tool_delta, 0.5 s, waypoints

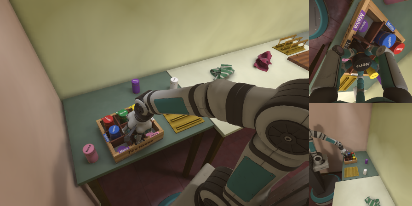R -77 656 477, -24 94 24, -12 -27 95, 46, tips 0 -30 146, 29 -9 146, 20 27 146, -18 25 146, -28 -9 146. Base. Camera 786, 1 71 70, 100 -1 0

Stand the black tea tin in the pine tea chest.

R494492528500500500486t500504499i496502499m497496499r504496498l506501498 B500500500
